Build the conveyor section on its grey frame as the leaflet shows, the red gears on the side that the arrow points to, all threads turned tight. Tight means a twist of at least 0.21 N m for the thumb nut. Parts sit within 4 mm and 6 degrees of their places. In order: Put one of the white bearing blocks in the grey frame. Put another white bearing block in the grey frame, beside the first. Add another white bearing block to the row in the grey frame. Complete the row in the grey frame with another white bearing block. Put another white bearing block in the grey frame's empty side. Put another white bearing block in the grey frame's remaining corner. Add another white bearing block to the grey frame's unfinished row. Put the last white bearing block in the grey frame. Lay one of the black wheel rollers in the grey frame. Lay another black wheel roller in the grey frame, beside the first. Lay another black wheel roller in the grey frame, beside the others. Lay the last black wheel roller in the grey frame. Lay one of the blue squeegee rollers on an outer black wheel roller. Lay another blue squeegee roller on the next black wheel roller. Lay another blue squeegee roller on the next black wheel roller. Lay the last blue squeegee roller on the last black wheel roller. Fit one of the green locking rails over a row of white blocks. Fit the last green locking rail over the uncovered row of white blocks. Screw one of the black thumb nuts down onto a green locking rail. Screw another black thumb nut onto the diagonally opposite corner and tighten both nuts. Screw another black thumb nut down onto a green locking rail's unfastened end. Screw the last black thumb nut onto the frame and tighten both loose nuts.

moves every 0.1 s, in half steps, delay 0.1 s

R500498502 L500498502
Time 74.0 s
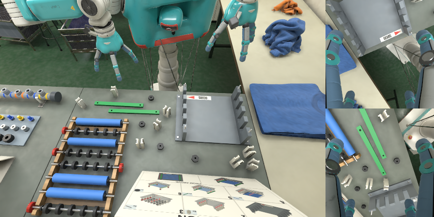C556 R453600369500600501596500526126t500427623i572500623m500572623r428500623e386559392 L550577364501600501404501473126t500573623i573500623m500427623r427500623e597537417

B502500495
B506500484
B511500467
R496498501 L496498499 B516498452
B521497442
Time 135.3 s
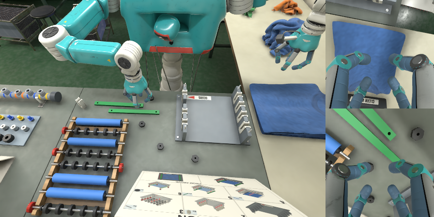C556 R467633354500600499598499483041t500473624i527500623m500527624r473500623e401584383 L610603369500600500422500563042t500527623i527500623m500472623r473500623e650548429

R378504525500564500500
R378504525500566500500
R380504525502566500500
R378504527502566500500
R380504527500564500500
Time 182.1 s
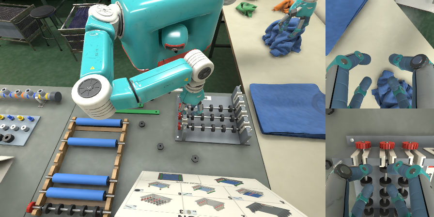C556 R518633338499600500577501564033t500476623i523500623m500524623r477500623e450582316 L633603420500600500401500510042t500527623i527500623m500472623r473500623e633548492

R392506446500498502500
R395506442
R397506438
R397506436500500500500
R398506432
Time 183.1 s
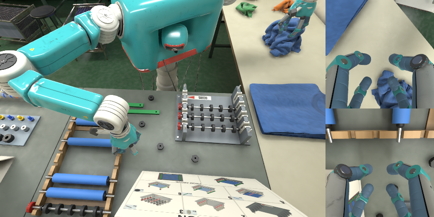C556 R462637302500600500576500565033t500476623i523500623m500524623r477500623e397572332 L633603420500600500401500510042t500527623i527500623m500472623r473500623e633549492

R414506418e486492512
R414506414e496498503
R416504415e502504498
R416506417
R420506419
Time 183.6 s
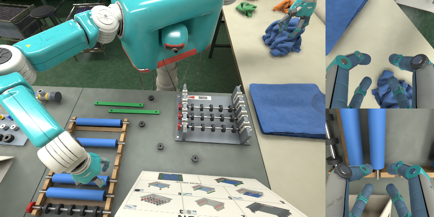C556 R438639279500600500575500566033t500476623i523500623m500524623r477500623e394571334 L633603420500600500401500510042t500527623i527500623m500472623r473500623e633548492

R429504426
R437504438
R452502451
R466500465
R482498482
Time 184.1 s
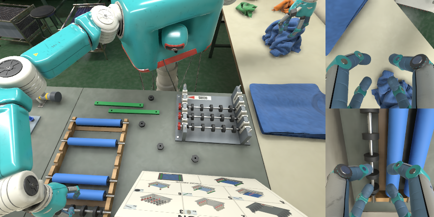C556 R420641260500600500575500566033t500476623i523500623m500524623r477500623e400577329 L633603420500600500401500510042t500527623i527500623m500472623r473500623e633548492

R493498495500500500500
hold
hold
R500520500
R500542498
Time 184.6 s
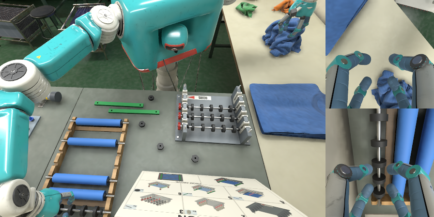C556 R417641258500600500575500566033t500476623i523500623m500524623r477500623e402578328 L633603420500600500401500510042t500527623i527500623m500472623r473500623e633548492

R500552498
R500548500
R500538502
R500522500
R500508500
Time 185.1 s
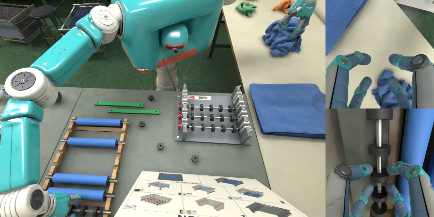C556 R417654257500600500575500566033t500476623i523500623m500524623r477500623e405584327 L633603420500600500401500510042t500527623i527500623m500472623r473500623e633548492

R500502502
R500498502
hold
hold
hold
hold
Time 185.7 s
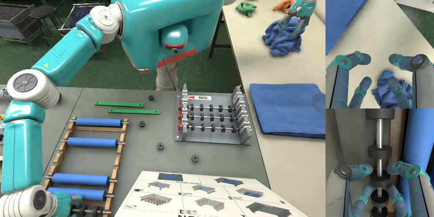C556 R417655257500600500575501566033t500476623i523500623m500524623r477500623e405585327 L633603420500600500401500510042t500527623i527500623m500472623r473500623e633548492

R500496500
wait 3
Rt500505500i495500500m500496500r504500500
hold
Rt500505500i495500500m500496500r504500500
Rt500505500i495500500m500496500r504500500
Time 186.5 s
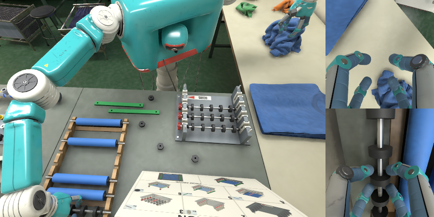C556 R417655257500600500575501566028t500480623i521500623m500521623r479500623e405585327 L633603420500600500401500510042t500527623i527500623m500472623r473500623e633548492

Rt500505500i495500500m500496500r504500500
Rt500505500i495500500m500496500r504500500
Rt500499500i499500500m500495500r505500500
Rm500495500r505500500
Rm500495500r505500500
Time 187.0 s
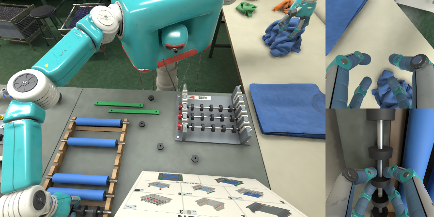C556 R417655257500600500575500566018t500484624i516500624m500516623r484500623e405585327 L633603420500600500401500510042t500527623i527500623m500472623r473500623e633548492

Rt500505498i493500497m500495497r505500497
Rt500512495i483500492m500486492r514500492
Rt500518491i475500486m500478486r521500486
R500480502t500514493i479500488m500481489r519500489
R500448502m500482489r518500489
R503420506e481454510
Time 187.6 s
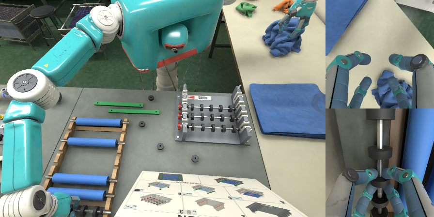C556 R417654257500600500575500566012t500487622i513500623m500512622r488500622e405585327 L633603420500600500401500510042t500527623i527500623m500472623r473500623e633548492

R512402516t500513492i479500487m500481488r519500488
R531414538t500515491i477500485m500478486r522500486
R558444568t500517490i474500483m500476484r524500484
R575472588t500518489i473501481m500475482r525501482
R583482593i473501481
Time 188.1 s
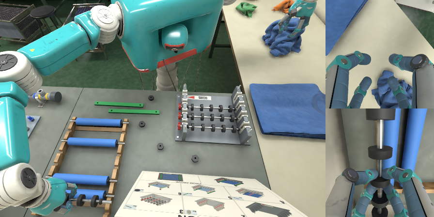C556 R425635266499600499575501566012t500487622i513500623m500512622r488500622e397572332 L633603420500600500401500510042t500527623i527500623m500472623r473500623e633548492

R583486593i473501481r525501482
R581488593e491482511
R583490593e498486504
R585488592e507492495
R587488592500500498500i473501481m499475483r525501483
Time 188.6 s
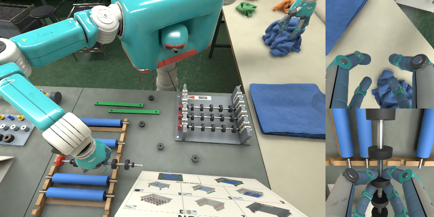C556 R447631291499600499575501566011t500487622i513500623m500512622r488500622e392567337 L633603420500600500401500510042t500527623i527500623m500472623r473500623e633548492

R587488590i473501481m499475483r525501483
R590488586i473501481m499475483r525501483
R590488582i473501481m499475483r525501483
R594488581i473502481m499475483r525502483
R597488579500502500500i473502481m499475483r525502483
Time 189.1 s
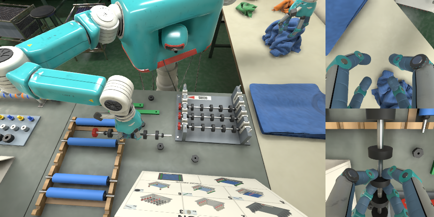C556 R471629315500600499575500566011t500487622i513500623m500512622r488500622e401570329 L633603420500600500401500510042t500527623i527500623m500472623r473500623e633549492

R599488577i473502481m499475483r525502483
R599488573i473502481m499475483r525502483
R602486570i473502481m499475483r525502483e619510465
R604486566i473502481m499475483r525502483e630504476
R605488564i473502481m498475483r525502483e633504489
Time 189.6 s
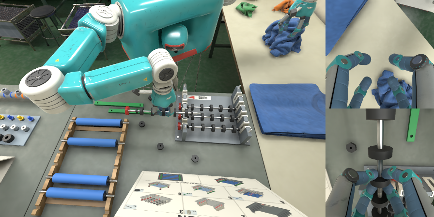C556 R499626336500600499576501565011t500487622i513500623m500512622r488500622e429575317 L633603420500600500401500510042t500527623i527500623m500472623r473500623e633549492

R607488564i473502481m498475483r525502483e633502501
R607488564i473502481m498475483r525502483
R605486564i473502481m498475483r525502483
R605488564i473503481m498475483r525503483
R605492564i473503481m498475483r525503483
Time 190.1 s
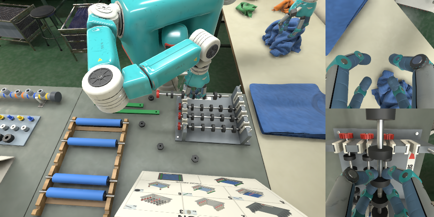C556 R528624353499600500576501565011t500487622i513500623m500512622r488500622e465575319 L633603420500600500401500510042t500527623i527500623m500472623r473500623e633548492

R592508556500500498500i473503481m498475483r524503483
R567532541i473503481m498475483r524503483
R537546523i473503481m498475483r524503483
R513546510i473503481m498475483r525503483
R502532502i473503481m498475483r525503483
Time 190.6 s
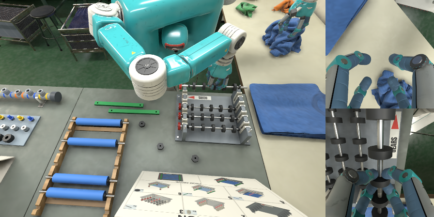C556 R549629366500600500576500565011t500487622i513500623m500512622r488500622e488578329 L633603420500600500401500510042t500527623i527500623m500472623r473500623e633548492

R500512500i473503481m498475483r525503483
Ri473503481m498475483r525503483
Ri473503481m498475483r525503483
R498496500i473503481m498475483r525503483
Rt499517489i473503481m498475483r525503483
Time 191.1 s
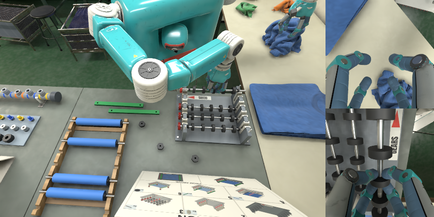C556 R550634366500600500576500565011t500487622i513500623m500512622r488500622e488581329 L633603420500600500401500510042t500527623i527500623m500472623r473500623e633548492

Rt499517489i473503481m498475483r525503483
Rt499517489i473503481m498475483r525503483
R498496500t499517489i473503481m498475483r525504483
Rt499517489i473503481m498475482r525504483
Rt499517489i473504481m497475482r525504483
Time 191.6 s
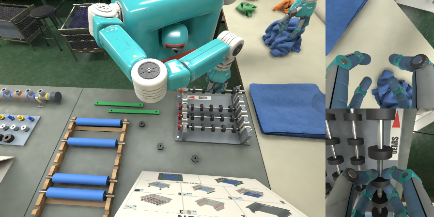C556 R550634366500600500576500565011t500487622i513500623m500512622r488500622e488581329 L633603420500600500401500510042t500527623i527500623m500472623r473500623e633548492

Rt499517489i473504480m497475482r525504482
R500498502t499517489i473504480m497475482r525504482
R500506502500502502500t499517489i473504481m497475482r525504483
R499516504i473504481m497475483r525504483
R500520502i473504481m497475483r525504483
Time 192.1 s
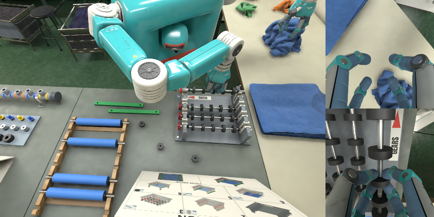C556 R550635366500600500576500565011t500487622i513500622m500512622r488500622e488581329 L633603420500600500401500510042t500527623i527500623m500472623r473500623e633548492

R500518502i473504481m497475483r525504483
R498518502i473504481m497475483r525504483
R498520502t499517490i473504481m497475483r525504483
R500526502t499517490i473504481m497475483r525504483
R500532502t499517490i473504481m497475483r525504483
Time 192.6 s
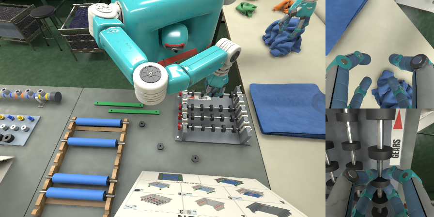C556 R549641366499600500577501564011t500487622i513500623m500512622r488500622e488585330 L633603420500600500401500510042t500527623i527500623m500472623r473500623e633548492

R500532502t499517490i473504481m497475483r525504483
R500526500t499517489i473504481m497475482r525504483
R500518500t499517490i474504481m497475483r525504483
R500512502t499517490i474504481m497475483r525504483
R500504502t499517490i474504481m497475483r525504483
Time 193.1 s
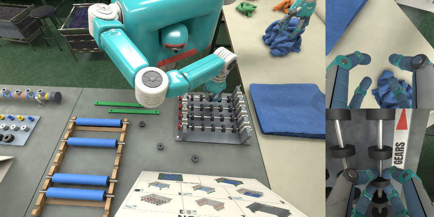C556 R550650366499600500576501564011t500487622i513500623m500512622r488500622e487590330 L633603420500600500401500510042t500527623i527500623m500472623r473500623e633548492

Rt499517490i474504481m497476484r524505484
Rt499517489i474504481m497475483r525505483
Rt499517490i474505481m497475483r525505483
Rt499513493i479502487m498481488r520502488
Rt500504498i492501497m499493497r507501497
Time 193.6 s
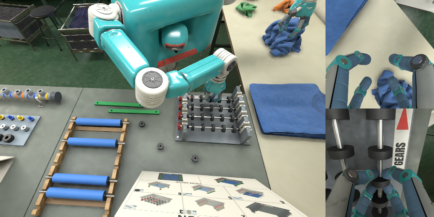C556 R550650366499600500576501564011t500487622i513500622m500512622r488500622e488590331 L633603420500600500401500510042t500527623i527500623m500472623r473500623e633548492

R498496502t500499500i501500500m500501500r499500500
Rt500498500i502500500m500502500r498500500
R500494500t500497500i503500500m500503500r497500500
R500474500t500496500i504500500m500504500r496500500
R500450502t500494500i507500500m500507500r493500500e503468494
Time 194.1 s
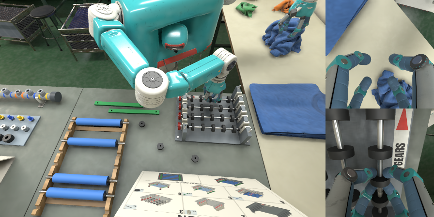C556 R550650366499600500576501564017t500484623i516500623m500515623r485500623e487590331 L633603420500600500401500510042t500527623i527500623m500472623r473500623e633548492

R498430502
R500414500i504500500
R500408502i501500500
R500412502
R500424502
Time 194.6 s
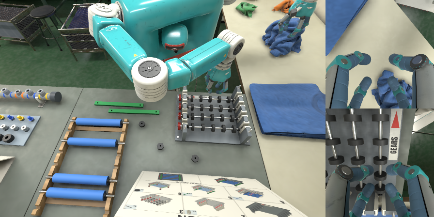C556 R550631366499600500577501564029t500478623i522500623m500521623r479500623e488579329 L633603420500600500401500510042t500527623i527500623m500472623r473500623e633548492

R498440502500500498500
R498466500
R500488500500500500500
hold
R500498502
